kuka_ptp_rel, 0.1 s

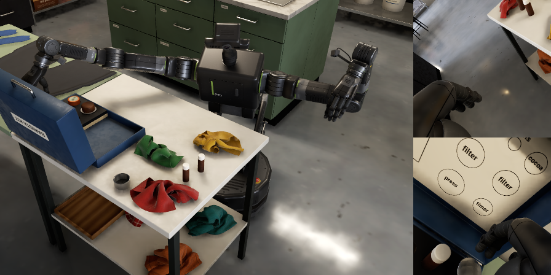R joints 137 61 -76 35 73 -83 -10, 604 -676 122, 0 0 -100, 94 -34 0, 52, tips 15 13 124, 24 80 125, 6 80 125, -10 40 66, -21 39 59. L joints 124 79 -39 90 102 -115 -5, 420 467 204, 0 1 -100, -90 43 0, 96, tips 15 12 123, 21 -106 124, 4 -106 125, -13 -107 122, -28 -104 102. Torso joints 60. Base. Camera 1781 335 1044, -77 -20 -61, -28 96 3

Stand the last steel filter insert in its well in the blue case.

R: PTP_REL {A1 2.21, A2 0.77, A3 -3.59, A4 1.89, A5 1.81, A6 -0.09, A7 1.36}
L: PTP_REL {A1 0.05, A2 -0.06, A3 0.02, A4 -0.06, A5 -0.04, A6 -0.05, A7 0.00}
